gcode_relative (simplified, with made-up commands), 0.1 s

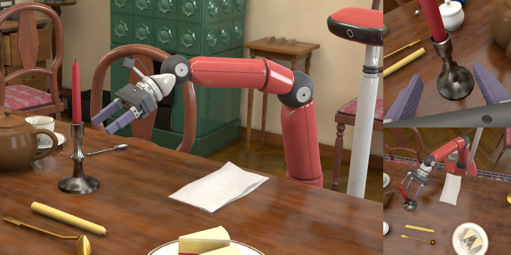R 438 -479 143, 59 -63 -50, -73 -68 -1, 70. Camera 1806 -10 607, -93 -18 -31, -20 98 3

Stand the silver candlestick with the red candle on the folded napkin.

G91 G1 X7.3 Y-7.7 Z-1.2
